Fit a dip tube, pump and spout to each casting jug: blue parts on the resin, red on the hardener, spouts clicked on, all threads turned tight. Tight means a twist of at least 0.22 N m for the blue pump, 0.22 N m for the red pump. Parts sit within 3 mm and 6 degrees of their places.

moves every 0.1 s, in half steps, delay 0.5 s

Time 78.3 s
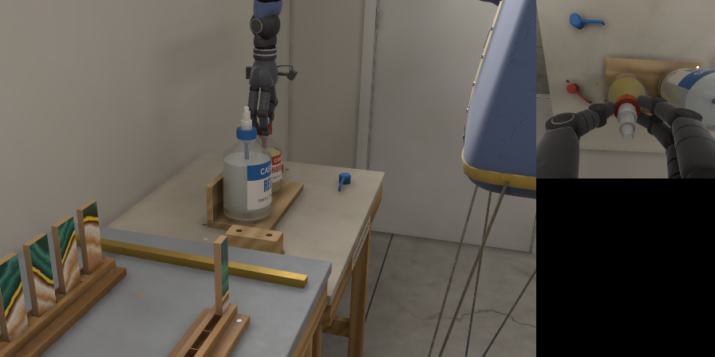C520 R498618653500600501451500413032t500473676i515527678m485526678e575497721

R499496496500548502500
hold
R500496500500504500500
hold
Rt500510497i500494498m500492498
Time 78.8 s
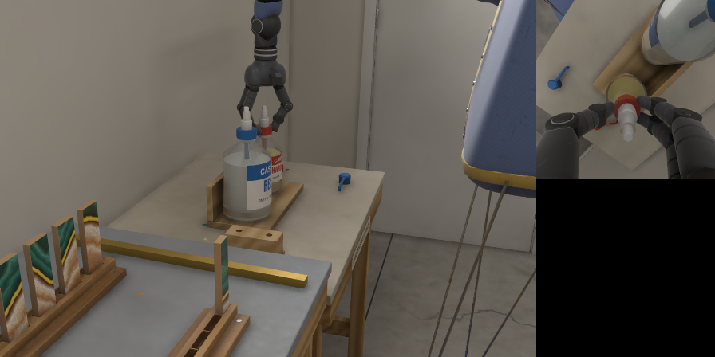C520 R499619653500600500403500478031t500473676i515525677m485527678e574497720

R500496500500504500500t500504499i500498499m500497499
Rt500499500i500501500m500501500
Rt500498500i500502500m500502500
Rt500497500i500503500m500503500
Rt500496500i500504500m500504500
Rt500495500i500507500m500504500
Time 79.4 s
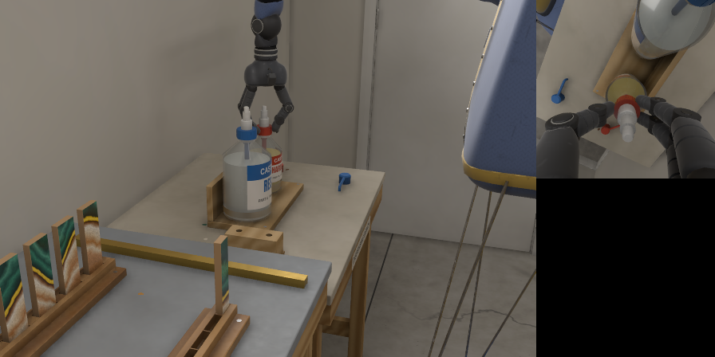C520 R499619653500600500401500485032t500472676i515525677m485527678e574497720

Rt500497500i500506500m500503500
Ri500504500m500502500
Ri500501500
hold
R501498496t500499500
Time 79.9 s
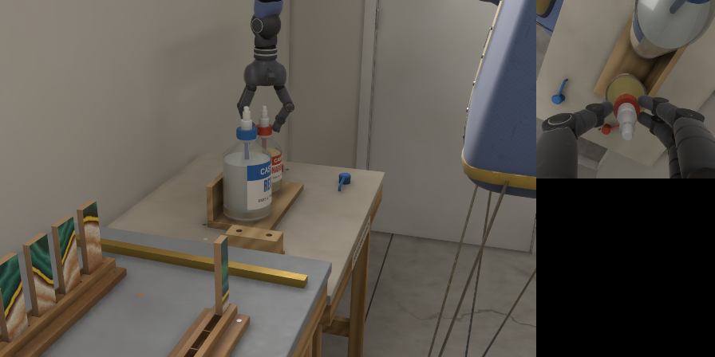C520 R498618653500600500401500486041t500467676i515530678m485531678e575497721

hold
hold
R500498498
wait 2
R501476496m500501500e503476495
R501452496e508444489
R501424496e517434490
R504410497500502500500e523444495
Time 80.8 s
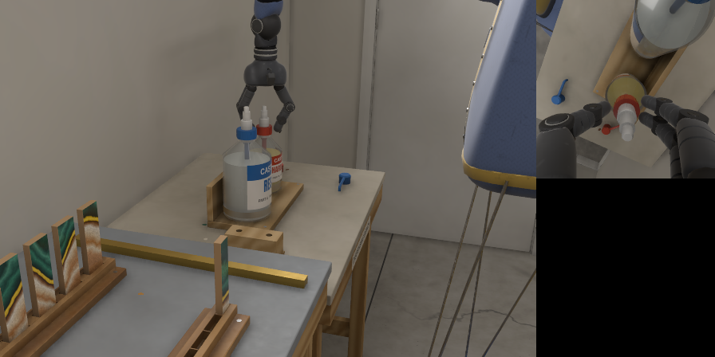C520 R498619653500600500401500486047t500464676i515534678m485534678e574497720

R510404501500504500500e531452502
R519410505500508500500e537454503
R534434511500508500500e545444502
R551462519500508498500e552456509
R568496525500510498500e559490528
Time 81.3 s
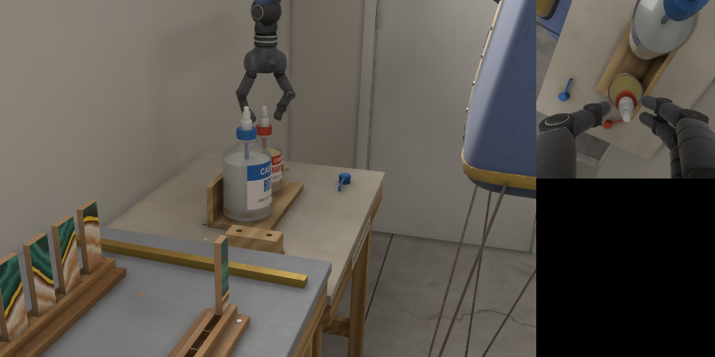C520 R499605652499600500401499487048t500464676i515534678m485534678e578484718

R581528531500514498500e565524543
R584552534500516500500e563542547
R581564533500516500500e559550546
R579570529500516498500e555554543
R574574526500516498500e553568543
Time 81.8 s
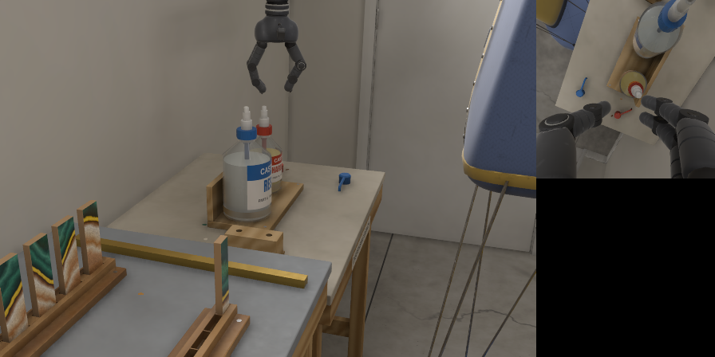C520 R509592657499600500400499494048t500464676i515534678m485534678e591473721

R572578526500516500500e555578543
R573582528502518500500e556572540
R571584528502518500500e553564533
R568586525500516500500e555560529
R564586523500514500500
